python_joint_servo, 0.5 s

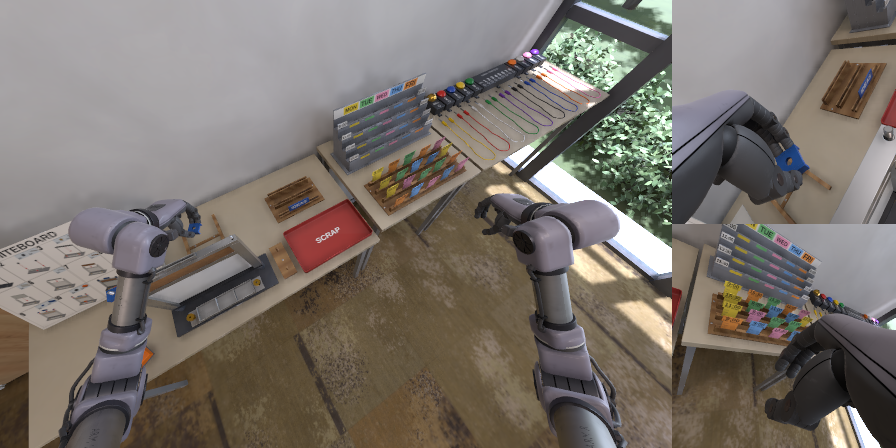R joints 14 39 121 36 -92 19, 502 -401 348, 0 0 -100, 100 0 0, 33, tips 15 23 124, 23 70 125, 5 71 125, -11 40 66, -27 37 59. L joints 12 37 120 32 -90 18, 501 399 323, 0 0 -100, -100 -2 0, 24, tips 16 -27 124, 22 -65 125, 5 -65 125, -12 -43 56, -28 -40 51. Torso joints 532. Base. Head 0 63. Camera 224 -1 885, 45 0 -89, 0 -100 0
right.servo_j([0.239, 0.686, 2.116, 0.623, -1.600, 0.334])
right.gripper.move(0.033)
right.move_thumb(0.015, 0.023, 0.124)
right.move_index(0.023, 0.070, 0.125)
right.move_middle(0.005, 0.071, 0.125)
right.move_ring(-0.011, 0.040, 0.066)
right.move_little(-0.027, 0.037, 0.059)
left.servo_j([0.201, 0.645, 2.092, 0.562, -1.565, 0.321])
left.gripper.move(0.024)
left.move_thumb(0.016, -0.027, 0.124)
left.move_index(0.022, -0.065, 0.125)
left.move_middle(0.005, -0.065, 0.125)
left.move_ring(-0.012, -0.043, 0.056)
left.move_little(-0.028, -0.040, 0.051)
torso.move(0.532)
base.move(0.000, 0.000, 0.000)
head.move(-0.001, 1.100)

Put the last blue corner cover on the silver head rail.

right.move_thumb(0.015, 0.022, 0.124)
right.move_index(0.023, 0.071, 0.125)
right.move_little(-0.027, 0.038, 0.059)
left.servo_j([0.202, 0.644, 2.092, 0.562, -1.564, 0.321])
left.gripper.move(0.009)
left.move_thumb(0.019, -0.055, 0.114)
left.move_index(0.021, -0.051, 0.121)
left.move_middle(0.005, -0.051, 0.120)
base.move(0.004, -0.007, 0.000)
